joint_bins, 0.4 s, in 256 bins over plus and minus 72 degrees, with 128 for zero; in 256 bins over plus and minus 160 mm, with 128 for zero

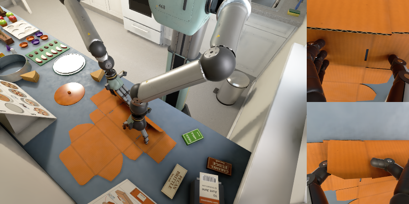R joints 83 35 -118 107 -47 -11 64, 447 -104 895, 3 23 -97, -4 97 23, 45, tips 0 -33 129, 23 101 131, 0 30 130, -23 101 131. L joints 87 19 -124 84 -50 -4 59, 559 114 880, 11 -3 -99, 12 99 -2, 120, tips 0 70 145, 23 -68 146, 0 -68 147, -23 -67 147. Torso joints 870. Base. Camera 817 382 1672, -48 -32 -81, -59 81 3

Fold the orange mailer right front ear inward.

126 126 127 120 130 134 127 97 128 128 128 128 128 128 128 129 129 128 128 128 128 128 128 128 128 128 128 213 128 127 128 128 128 128 128 128 128 128 128 128 128 128 128 128
